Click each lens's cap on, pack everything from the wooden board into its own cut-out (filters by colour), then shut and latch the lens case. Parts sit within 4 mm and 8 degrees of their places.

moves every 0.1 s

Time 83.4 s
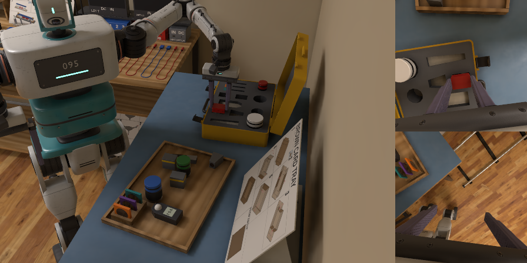C537 R379683447500600500412500452128e305627451 L522716573500600500403500523049e487637639

L499511500
L500506500
hold
hold
L500501500
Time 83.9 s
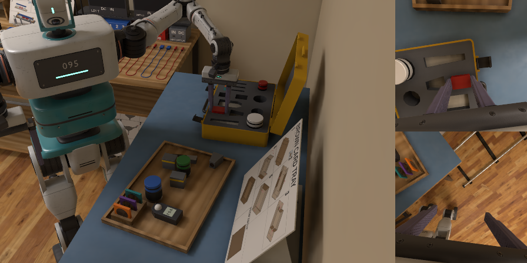C537 R379683447500600500412500452128e305627451 L521718573500600500403500523049e488637639

L501499500500500500510
L501499500500500500509
hold
hold
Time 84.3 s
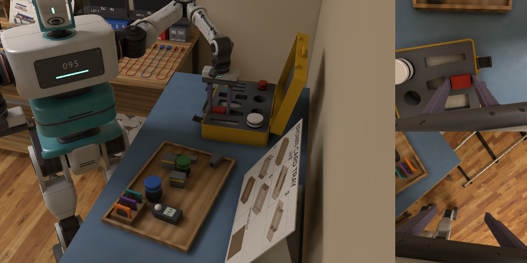C537 R379683447500600500412500452128e305627451 L522718573500600500403500523059e488637639

L500497499
L499485499
L497474495
L490477478
